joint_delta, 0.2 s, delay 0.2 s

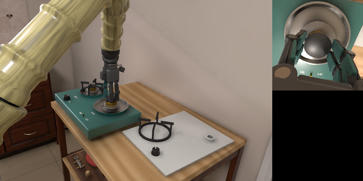R joints 133 8 33 97 -38 -51 71, 750 -11 130, -1 -1 -100, -41 -91 1, 57. Torso joints 648. Camera 19 -689 602, 74 53 -40, 60 -80 3

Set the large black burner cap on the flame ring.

R493496495501498511501486
